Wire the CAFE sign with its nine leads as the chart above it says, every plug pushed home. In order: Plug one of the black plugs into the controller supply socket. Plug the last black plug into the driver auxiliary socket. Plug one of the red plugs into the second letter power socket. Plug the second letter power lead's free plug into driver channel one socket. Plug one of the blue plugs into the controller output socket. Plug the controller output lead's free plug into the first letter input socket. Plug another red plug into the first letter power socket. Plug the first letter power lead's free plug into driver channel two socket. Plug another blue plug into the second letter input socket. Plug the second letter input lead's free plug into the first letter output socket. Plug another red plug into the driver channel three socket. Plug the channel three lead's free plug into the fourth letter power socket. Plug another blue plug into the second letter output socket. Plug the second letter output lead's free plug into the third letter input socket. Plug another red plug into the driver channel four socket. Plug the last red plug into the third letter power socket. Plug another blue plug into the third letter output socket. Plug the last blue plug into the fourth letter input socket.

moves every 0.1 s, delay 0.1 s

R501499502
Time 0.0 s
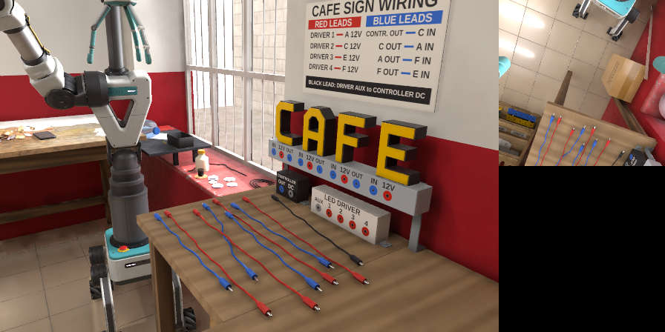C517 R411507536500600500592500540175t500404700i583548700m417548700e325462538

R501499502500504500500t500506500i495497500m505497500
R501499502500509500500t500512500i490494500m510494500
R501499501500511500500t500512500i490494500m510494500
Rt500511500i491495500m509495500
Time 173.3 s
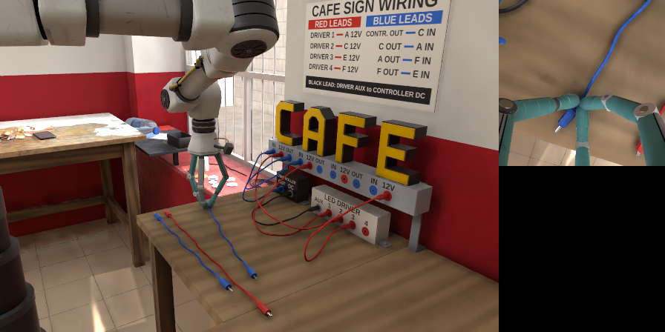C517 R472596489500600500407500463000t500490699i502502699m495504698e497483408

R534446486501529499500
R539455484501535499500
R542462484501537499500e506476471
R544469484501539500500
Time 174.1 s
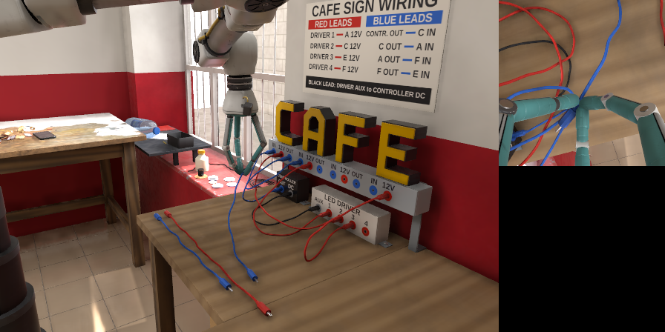C517 R499571479503600502408502540000t500490699i502502699m495504698e502470389

R556488487502536499500
R556494491501531499500
R552498495501524500500
R542504500501515500500
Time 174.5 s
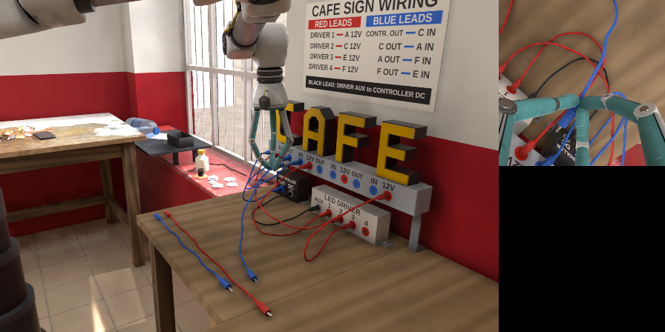C517 R518567475504600503431501572000t500490699i502502699m495504698e502470386

R531507503
R519507504
R511505504
hold
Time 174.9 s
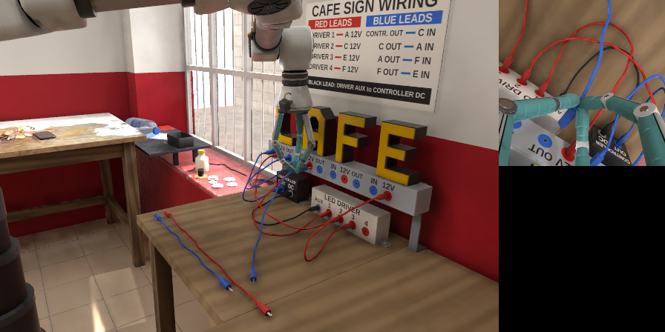C517 R529570476504600503438500579000t500490699i502502699m495504698e502473388

hold
R499499501500500499500
hold
hold
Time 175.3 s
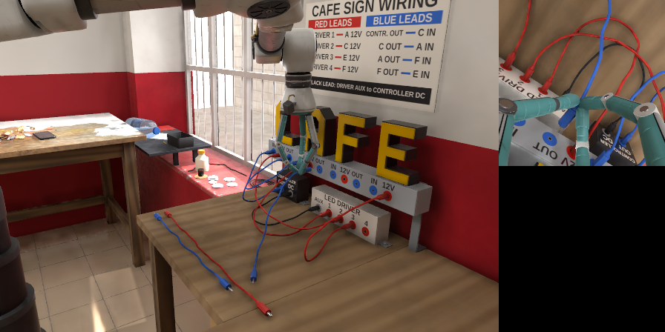C517 R530570476504600503438500579000t500490699i502502699m495504698e502473388

hold
R503499502500499500500
R507500504
R509502506
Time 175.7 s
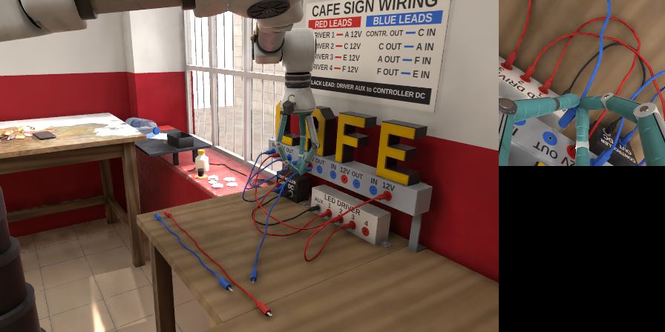C517 R531570477505600503438500578000t500490699i502502699m495504698e502474389

R507503506
R505503506
R504503505e499502509
R503501504500499499500
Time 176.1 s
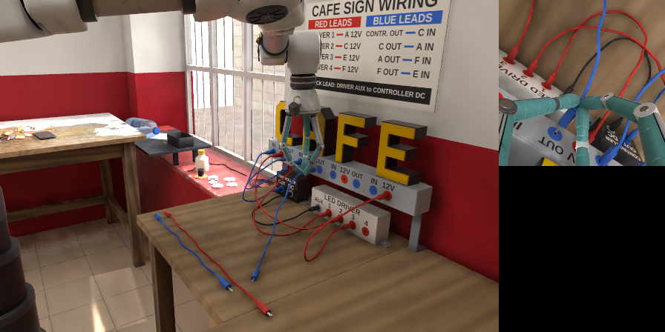C517 R533571478504600503437500578000t500490699i502502699m495504698e502475391

R502500503501499498500
R502497502502500496500
R502496502503500496500
hold
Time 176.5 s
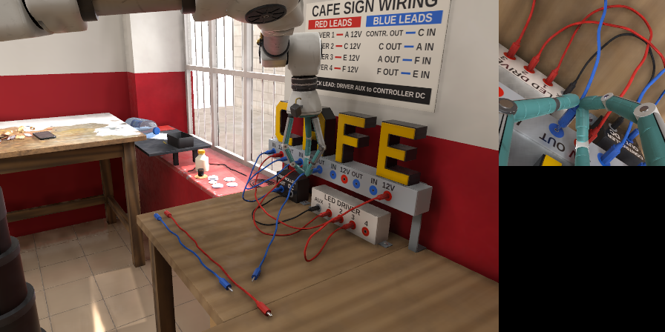C517 R535572480507600504437501578000t500490699i502502699m495504698e502474392

Ri482489491m513492494
Rt500517494i479488490m516490493
Rt500519493i477486488m518489491
Rt500519492i476486487m519488491
hold
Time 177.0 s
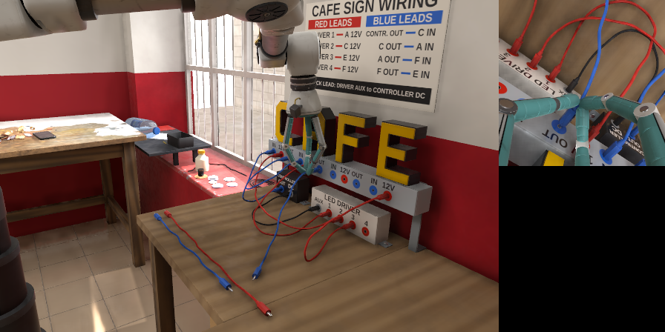C517 R535571480508600506437501578000t500490699i502502699m495504697e502474391

R500498501501500499500t500529487i465479478m530482483
R501498502502500497500t500535483i458475471m537478476
R503498503502500496500t500536482i457475470m538478475
R504498504503500495500m537478476
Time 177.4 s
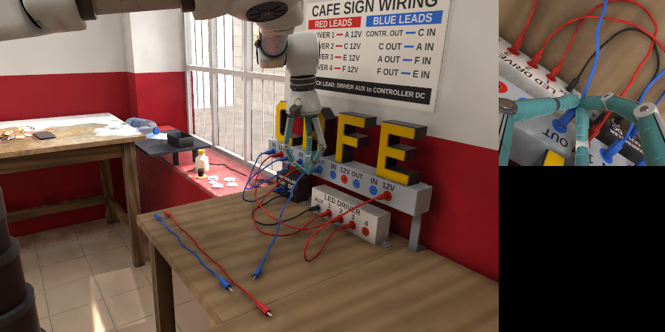C517 R536571480510599507437501578000t500491699i502502699m497503696e502474390

R505498504503500495500
R507498504503500495500
R508497505503500495500
R509497506503500495500
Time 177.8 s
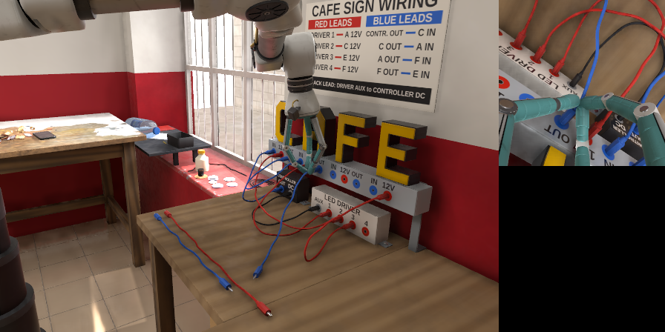C517 R537572481514598509437502577000t500491699i502502699m497503696e502474389

R507497506503501495500
hold
R508497506502500497500
hold
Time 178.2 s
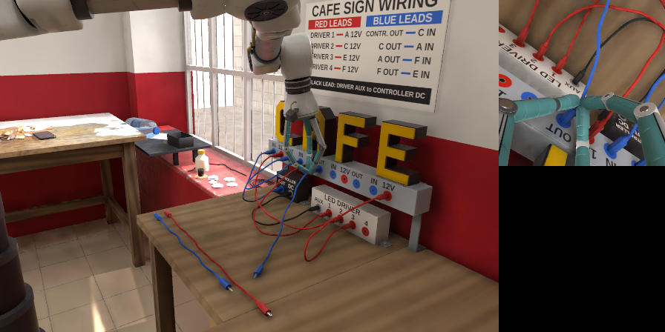C517 R537572481517598511437502578000t500491699i503502699m497503696e502474388

hold
hold
R502496502t500532484i461477474m532480480
R497496499t500516493i480488488m515490492
R495495497500500500500t500498499i504502498m495502501
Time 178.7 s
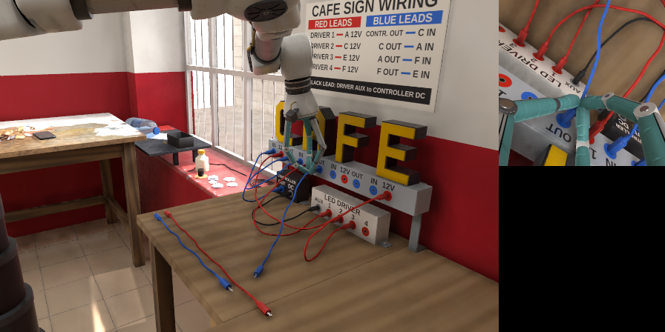C517 R537572481518598511437502578000t500491699i502502699m497503696e502474388

R492494496498500503500t500491501i513507501m488506503
R488491494495500508500t500490501i515508501m487507503
R485490492492500512500i513506501m492504502
R487492493493500511500t500499500i504502500
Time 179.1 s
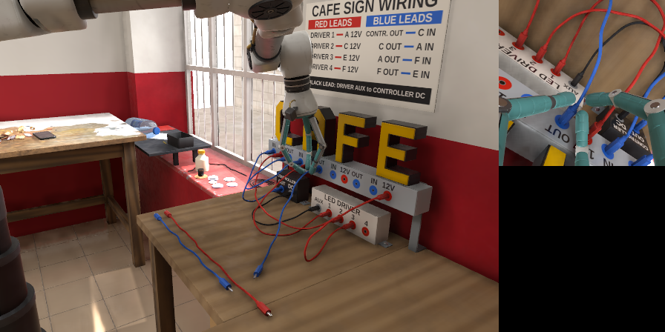C517 R535570480513599509437502578023t500481699i515509699m484509699e502473388

Ri499500500e498498507
Rm501500500
hold
hold
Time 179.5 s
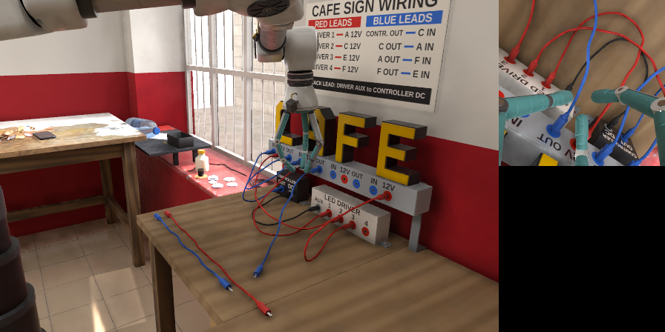C517 R532569478505600504437500578024t500482699i516510699m484509699e502472390

hold
R492495494500502500500
R485491486500506500500
R479490475501517500500
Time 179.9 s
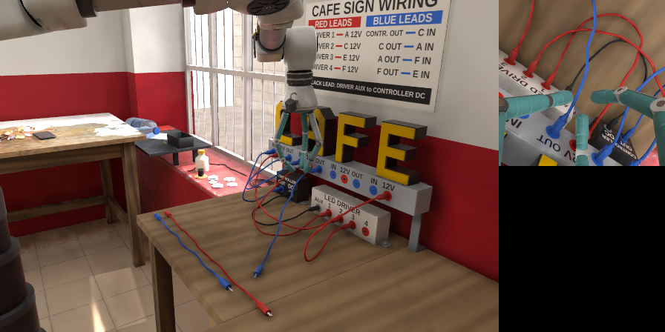C517 R530568476505600504439500579024t500482699i516509699m484509699e502471387

R476493468501528501500e503491467
R478498465501536502500e502493464
R480502466501540503500e501494468
R483504468501541503500e500496469
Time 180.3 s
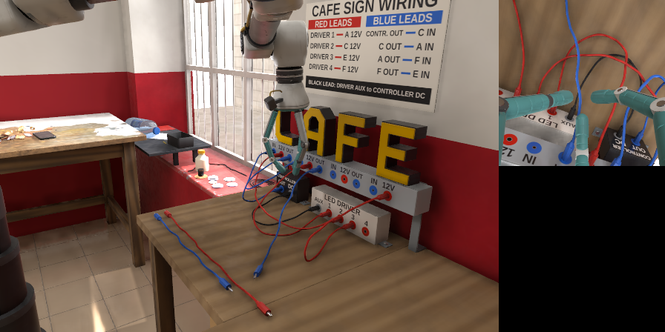C517 R523567465505600503470498595024t500482699i516509699m484509699e503468376

R485505470501542503500e500499472
R487506471501542502500e500501475
R488506473501542502500e499501474
R488508474501542502500e499502477
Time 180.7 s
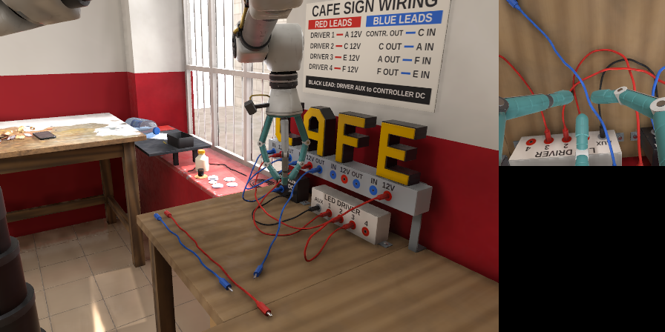C517 R519569456504600503517497599024t500482699i516509699m484509699e503467367

R489508475501542502500
R489508476501542502500
R490509475500542502500
R490510475500542502500e498505478
